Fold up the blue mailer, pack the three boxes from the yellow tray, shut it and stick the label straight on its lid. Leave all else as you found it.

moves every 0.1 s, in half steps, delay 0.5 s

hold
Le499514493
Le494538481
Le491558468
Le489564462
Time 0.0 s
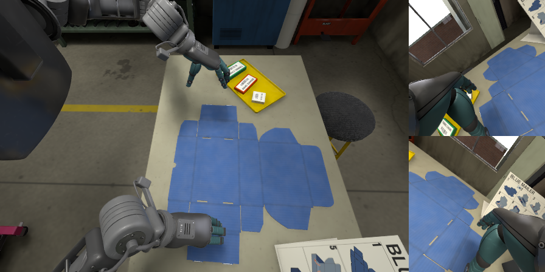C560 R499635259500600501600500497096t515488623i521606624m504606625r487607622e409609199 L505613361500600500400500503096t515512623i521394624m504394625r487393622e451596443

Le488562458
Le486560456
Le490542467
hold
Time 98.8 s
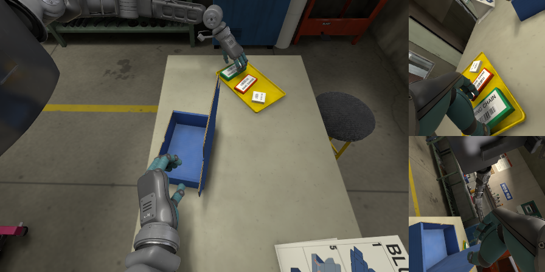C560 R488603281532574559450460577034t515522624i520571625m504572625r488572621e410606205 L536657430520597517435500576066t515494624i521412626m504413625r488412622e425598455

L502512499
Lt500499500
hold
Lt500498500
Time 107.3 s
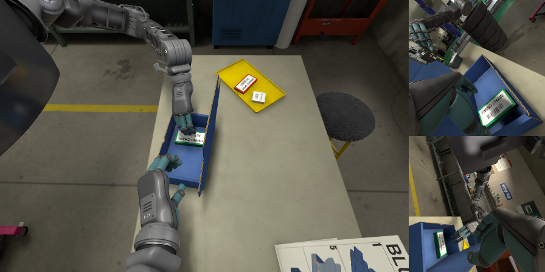C560 R489603281533574559450460577034t515522624i520571625m504572625r488572621e410606205 L489639346526597497511500599081t515502625i521405626m504405626r487404622e434609442

L573500598500466500500
L590498584502468499500
L605498568502470499500
L613500559500470500500
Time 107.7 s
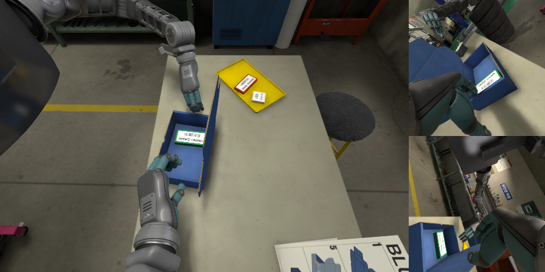C560 R488603281532574559450460577034t515522624i520571625m504572625r488572621e410606205 L496640373526597501494500600081t515502625i521405626m504405626r487404622e420593459

L615502555500470500500
L613502553502468499500
L601504551502464499500
L586508545502458499500
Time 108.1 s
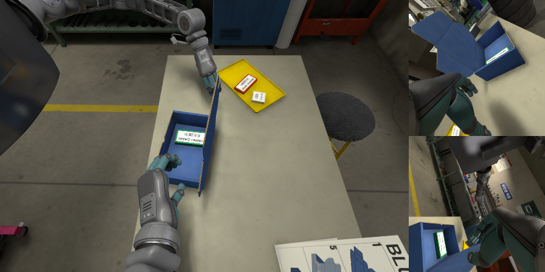C560 R488603281532574559450460577034t515522624i520571625m504572625r488572621e410606205 L510640389525597507474500597081t515502625i521405626m504405626r487404622e420590460

L568510539502456499500
L555512534502458499500
L539510524502466499500
L526506518502476499500
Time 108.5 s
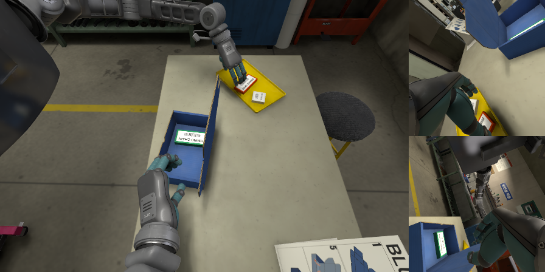C560 R488603281533574559450461577034t515522624i520571625m504572625r488572621e410605205 L535641401522597512451500587081t515502625i521405626m504405626r487404622e432599450

L512502508500488500500
hold
hold
hold
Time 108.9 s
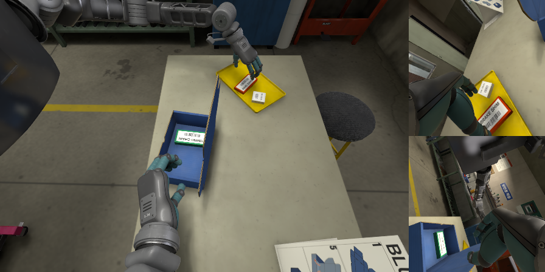C560 R488603281533574559450461577034t515522624i520571625m504572625r488572621e410605205 L546643408518597518431500572081t515502625i521405626m504405626r487404622e437600446

hold
L500512500t500496500i500504500m500504500r500504500
L500526500500498500500
L502546499i500504500m500504500r500504500
L503558497500496500500i501500500m500500499r500502500
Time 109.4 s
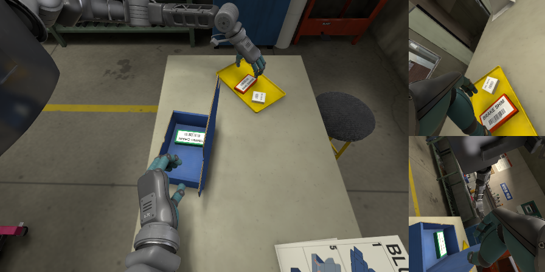C560 R488603281532574559450460577034t515522624i520571625m504572625r488572621e410605205 L549643410517597519425500566081t515502625i521405626m504405626r487404622e438601444

L502560499t500493500i500503500m500502499
L499552498t500498500i500501500m500501500
L500540500t501492500i500505500m500503500
L500534500t500503500i500499500m500500501
L501526502i500499500
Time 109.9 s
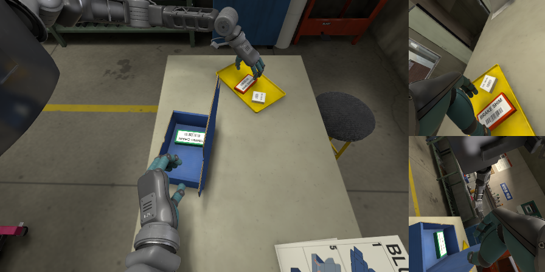C560 R488603281532574559450460577034t515522624i520571625m504572625r488572621e410605205 L549647409517597519425500566074t515498625i521409626m504409626r487408622e438602444

L500518500m500499500
L500508500
hold
L500500500
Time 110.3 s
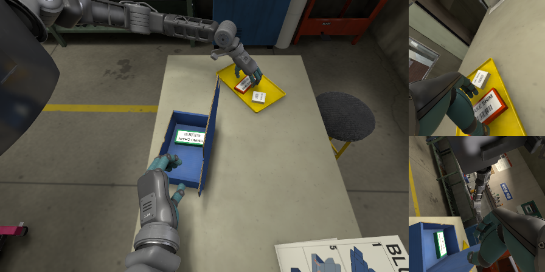C560 R488603281532574559450460577034t515522624i520571625m504572625r488572621e410605205 L549658409516597520424500565068t515494625i521411626m504410625r487409622e438606441

hold
hold
Lt500497500i500504500m500505500r500504500
hold
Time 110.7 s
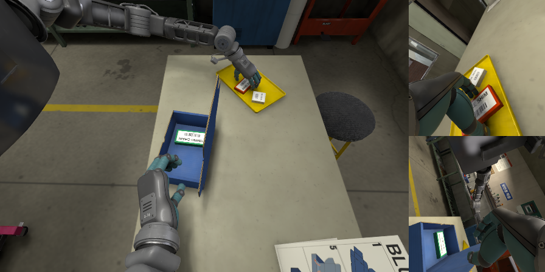C560 R488603281532574559450460577034t515522624i520571625m504572625r488572621e410605205 L549662409516597520424500565071t515497625i521410626m504410625r487409622e438607440

Lm500505500r500504500
Lt500497500i500504500m500505500r500505500
Lt500497500i500504500m500505500
Li500504500m500505500r500505500
Lt500497500i500504500m500505500r500505500
Lt500497500i500505500m500505500r500505500
Lt500497500i500505500m500505500r500505500
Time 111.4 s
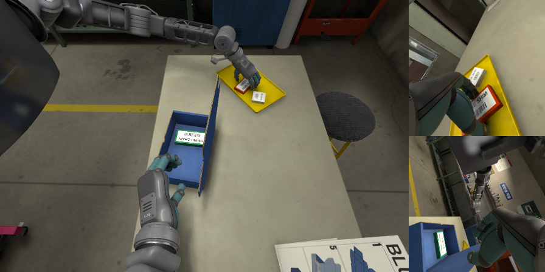C560 R488603281532574559450460577034t515522624i520571625m504572625r488572621e410605205 L549662409516597520424500565065t515494625i521414626m504415625r487413622e438607440

Lt500496500i500505500m500505500r500505500
Lt500501500i500506500m499500500r500506500
Li500506500r500506500
Lt500496499i500502499m500502499r500505500
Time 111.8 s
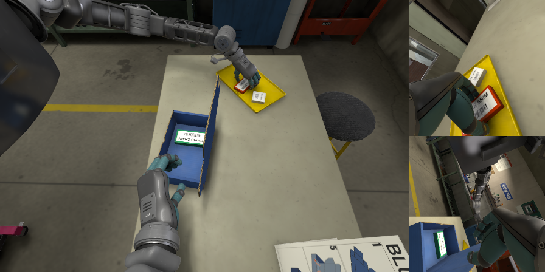C560 R488603281532574559450460577034t515522624i520571625m504572625r488572621e410605205 L549662409516597520424500565056t515491625i521418626m504420625r487418622e438607440

Lt501487499i500504499m500504499
Lt501479498i500507499m500506499
Li500509499
Lt501481498i500511498m500508499r501504499
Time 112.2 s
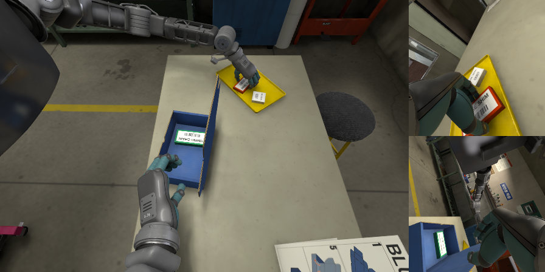C560 R488603281532574559450460577034t515522624i520571625m504572625r488572621e410605205 L549662409516597520424500565051t515490625i521424626m504424626r487425622e438607440

Li500512498
hold
Lt500481497
hold
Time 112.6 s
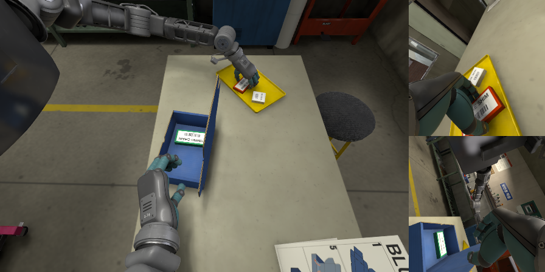C560 R488603281532574559450460577034t515522624i520571625m504572625r488572621e410605205 L549662409516597520424500565049t515489624i521424625m504424625r487429622e438607440

L500498500
L500488500
L500472500
L500450500
L497434497500504500500
L487430490500512500500
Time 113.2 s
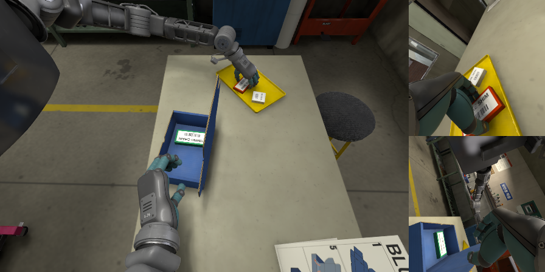C560 R488603281532574559450460577034t515522624i520571625m504572625r488572621e410605205 L549662409516597520424500565048t516489624i521425625m504425626r488430622e438607440

L474436482500524500500
L457448471500536500500
L442460463500546500500e476474534
L424474457500546500500
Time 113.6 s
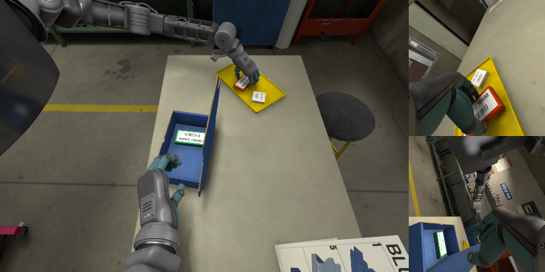C560 R488603281532574559450460577034t515522624i520571625m504572625r488572621e410606205 L549657409516597520424500565048t516489624i521425625m504426626r488430622e438606442

L407484453500544500500
L392492447498538501500t499481498i500510498m501506498r500503499
L380498442498534501500
L377502439500532503500
